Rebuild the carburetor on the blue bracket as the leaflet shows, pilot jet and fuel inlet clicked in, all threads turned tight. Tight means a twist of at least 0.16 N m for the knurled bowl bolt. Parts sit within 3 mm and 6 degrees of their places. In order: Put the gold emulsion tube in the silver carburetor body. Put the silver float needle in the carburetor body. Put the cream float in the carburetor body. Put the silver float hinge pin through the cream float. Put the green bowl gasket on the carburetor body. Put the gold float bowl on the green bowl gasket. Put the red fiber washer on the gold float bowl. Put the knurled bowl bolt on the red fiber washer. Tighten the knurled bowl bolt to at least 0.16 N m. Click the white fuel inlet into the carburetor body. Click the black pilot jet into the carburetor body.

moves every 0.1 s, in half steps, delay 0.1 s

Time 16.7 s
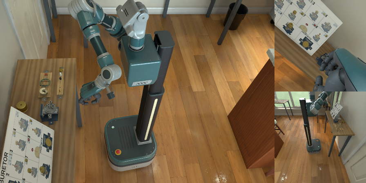C554 R470772421500600500402500479005t517533606i518561608m506543574r490540566l479539560e461688492

B506549475
B505542479
B505535482
B504528486
B503520490
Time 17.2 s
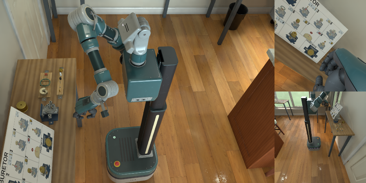C554 R467772402500600500401500487005t517533606i518561608m506543574r490540566l479539560e463688474

B501511495
hold
hold
hold
hold
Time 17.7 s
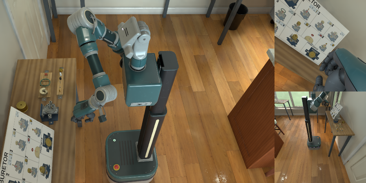C554 R466772398500600500401500489005t517533606i518561608m506543574r490540566l479539560e464687470

hold
hold
R503500500498502499500
R503500502498504496500
R505500506494508491500
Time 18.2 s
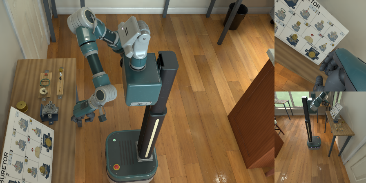C554 R465772398500600500401500489005t517533606i518561608m506543574r490540566l479539560e463688470

R506500509492514484500e492500521
R508500513488522479500e490500527
R510500514484528474500e487502535
R513498516481534467500e482506543
R513496516479540461500e479506551
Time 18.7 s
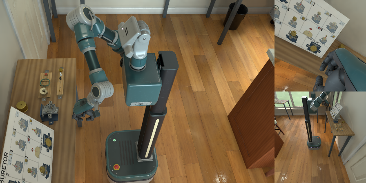C554 R467772400514598490401514503005t517533606i518561608m506543574r490540566l479539560e461688476

R515492518475546455500e477510560
R517488517474554450500e477514567
R518482515473560444500e478518573
R515474513472566439500e479522578
R512466511473572434500e480526584
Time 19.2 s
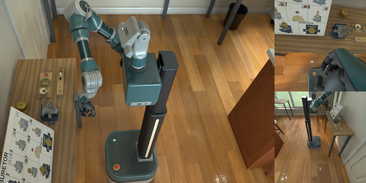C554 R472769403540581457424555534005t517533606i518561608m506543574r490540566l479539560e456690491

R505458511473580427500e483532591
R497450510473584420500e486538596
R488442511475588414500e490544601
R474436513478592406500e496550603
R460432518478594399500e504556606
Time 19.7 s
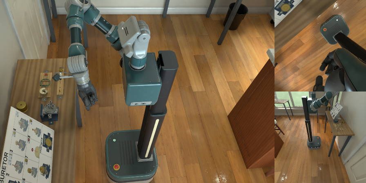C554 R472756405532539413506590542005t517533606i518561608m506543574r490540566l479539560e453698514

R444430527478594392500e514562608
R430432536479594385500e522566608
R417440549478592375500e531570605
R403450564477590369500
R395462580474586364500
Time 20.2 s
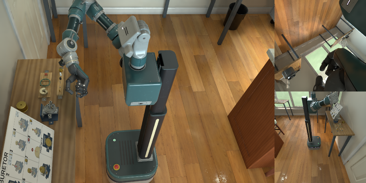C554 R454739413475517405591537482005t517533606i518561608m506543574r490540566l479539560e457712541

R394476594470582359500
R394496609465576355500
R399514619461572357500
R405532624458568365500
R416550622461564379500
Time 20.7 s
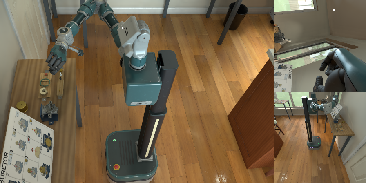C554 R423737443454550426518424437005t517533606i518561608m506543574r490540566l479539560e477734567

R425568613467560398500
R438582598483554420500e554538528
R450594582504544439500e536526518
R465602563523528457500e517514507
R478598545534514473500e503506502
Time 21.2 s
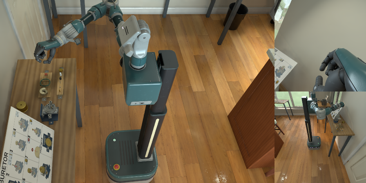C554 R407757469467569436435434462005t517533606i518561608m506543574r490540566l479539560e489742573

R491588530539500483500e494502498
R501572520540490489500
R507564515539484493500
R510556510535478495500
R515550506532476496500
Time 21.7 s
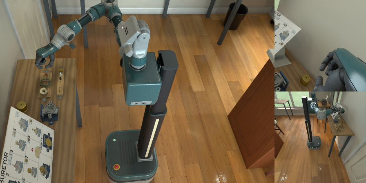C554 R406779478479590461430458442005t517533606i518561608m506543574r490540566l479539560e485742572

R517542504527474497500
R520536502524472497500
R520530502521472498500
R519526501518474498500
R520522499514474498500e489494495
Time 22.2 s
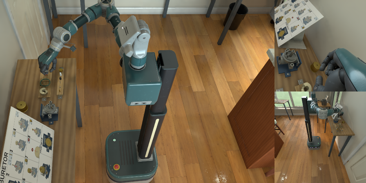C554 R409788480488596476444474421005t517533606i518561608m506543574r490540566l479539560e482741571

R518518498511476498500e491496496
R517514497508478499500e494496498
R517512497506480499500e492496494
R514508498504482501500e493496495
R511506498503486500500e495500497
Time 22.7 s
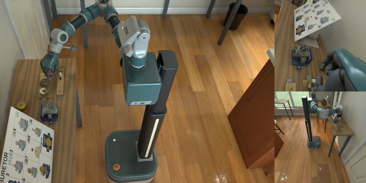C554 R414793480493598483461482410005t517533606i518561608m506543574r490540566l479539560e479740569

R510504497503490500500e495502497
R507502497503494500500
hold
R504498498500498500500
hold
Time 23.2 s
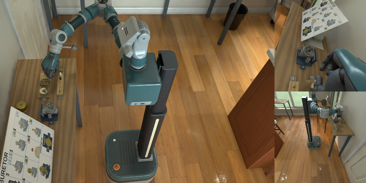C554 R415794480495599485469484406005t517533606i518561608m506543574r490540566l479539560e478740568

hold
hold
R501506498
R501518498e500518500
R504532498e502536501
R504544498e503550502
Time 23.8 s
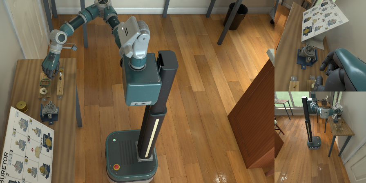C554 R415797480495599485469484406005t517533606i518561608m506543574r490540566l479539560e478743568

R503554500e502554501
R501560498e500556500
R502556497e500554500
R502548497e502550501
R502544497e502548501
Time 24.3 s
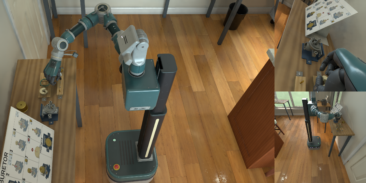C554 R415810480495599485469484406005t517533606i518561608m506543574r490540566l479539560e478754568

R503544500e502550501
R503542500e502546501
R501536498e502542501
R502526497e503538502
Re503524502
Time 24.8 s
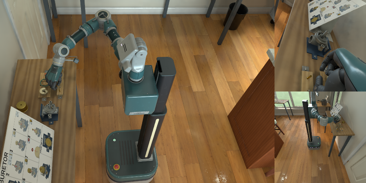C554 R415821480495599485469484406005t517533606i518561608m506543574r490540566l479539560e478766569

hold
hold
hold
hold
R504506498
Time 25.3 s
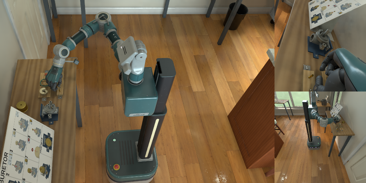C554 R415822480495599485469484406005t517533606i518561608m506543574r490540566l479539560e478768569

R508512496500502500500t500502500i500498500
R512518494i500498499m500500499r500500499l500500499
R512520494i500498500m500501500r500500499l501500500
R511518495i500498499m500500499l500500499
R505512496t500501499m500500498r500501498l500500498
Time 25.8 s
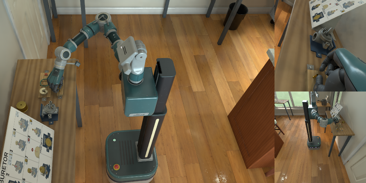C554 R417826479495599485469484406002t518534606i518559608m506544574r490540566l479539559e479769569

R504506498t500499500i500499500m500500501r500500501l500500501
R501502498t500500501i500501501r500500501l500500501
Rt500500501
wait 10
Rt500505500i500495500
hold
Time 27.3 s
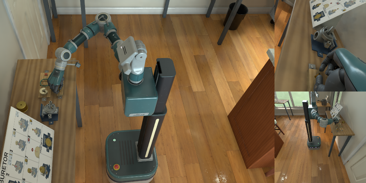C554 R417827479495599485469484406002t517535607i518560608m506544574r490540566l478539560e478770569

Ri501494500
Ri501495499
R503498500t500497499i500498499
Rt500500498i500497498m500500498r500500499l501500499
Rm500500497r500500497l501500497
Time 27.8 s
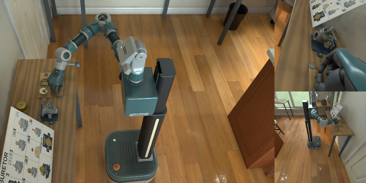C554 R417827479495599485469484406000t517537606i519553608m506544574r490540566l478539560e479770569

Rt500502499i500497499m500500497
Rm500500497r500500497
Rm500500497r500501498l500501498
Rr500501498
R502496497
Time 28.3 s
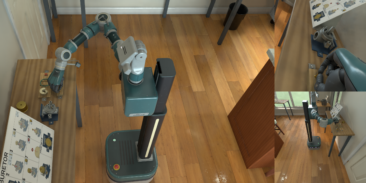C554 R417827479495599485469484406000t517537606i519553608m506544570r490541562l479540556e479770569

R502488497
R502484497
R503484500
R503488500
R501490498
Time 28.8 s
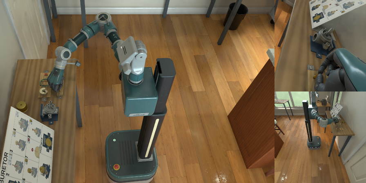C554 R417824479495599485469484406000t517537606i519552608m506544569r490541561l479540555e479769569

hold
hold
hold
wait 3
R502486494
R502472487
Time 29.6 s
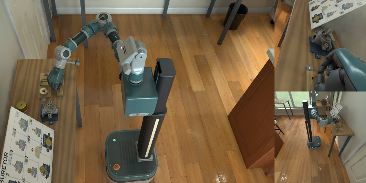C554 R417823479495599485468484406000t517537606i519552608m506544569r490541561l479540555e479769569

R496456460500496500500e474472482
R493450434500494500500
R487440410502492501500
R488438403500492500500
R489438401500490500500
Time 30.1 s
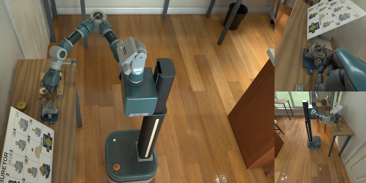C554 R415811465496599485473484405000t517537606i519552608m506544569r490541561l479540555e470762563

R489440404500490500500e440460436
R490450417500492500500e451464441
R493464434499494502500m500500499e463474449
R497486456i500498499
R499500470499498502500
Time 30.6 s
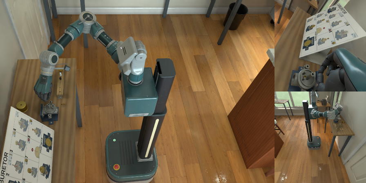C554 R412799445497599485480484403000t517538605i519551607m507544568r490541561l479540555e456753547

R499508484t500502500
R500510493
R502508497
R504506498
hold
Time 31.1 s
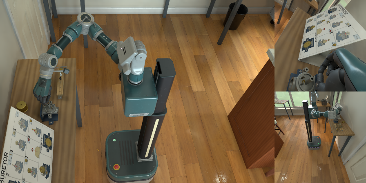C554 R412801442497599484480484403000t517539606i519551607m507544568r490541561l479540555e454753544

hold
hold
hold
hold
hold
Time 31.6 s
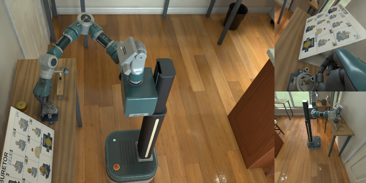C554 R412802442497599484480484403000t517539606i519551607m507544568r490541561l479540555e454753544

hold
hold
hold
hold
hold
